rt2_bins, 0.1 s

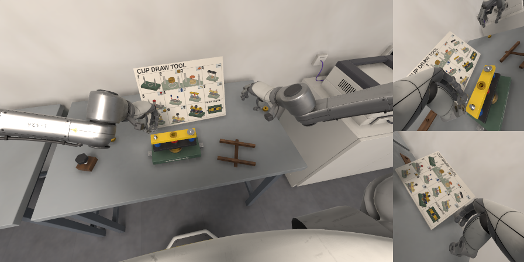R 607 -347 1042, 36 -7 -93, 87 40 31, 48, tips 13 18 134, 26 83 136, 7 83 135, -11 44 71. L 557 77 1042, 1 0 -100, -83 56 -1, 20, tips 16 -33 134, 26 -73 135, 7 -65 134, -11 -46 61. Base. Camera 128 -16 1554, 59 -12 -80, -20 -98 0

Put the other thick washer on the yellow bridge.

0 128 128 128 128 128 128 137 128 128 128 128 128 128 128 128 128 128 128 128 128 128 126 128 128 128 243 128 128 128 128 128 128 128 128 128 128 128 128 128 128 128
